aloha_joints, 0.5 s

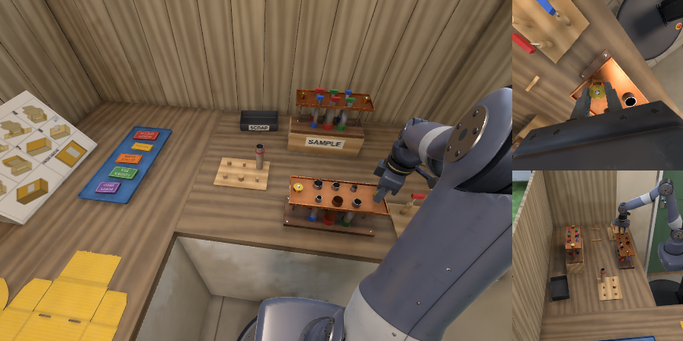R joints 18 28 90 0 61 -83, 466 -133 157, 0 0 -100, -91 42 0, 28. Torso joints 518. Base. Camera 18 166 702, 66 11 -74, 17 -99 0
[0.316, 0.492, 1.578, 0.000, 1.069, -1.453, 0.26, 0.518, 0.000, 0.000, 0.000]

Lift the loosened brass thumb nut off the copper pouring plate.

[0.317, 0.490, 1.572, 0.001, 1.081, -2.347, 0.18, 0.518, 0.000, 0.000, 0.000]
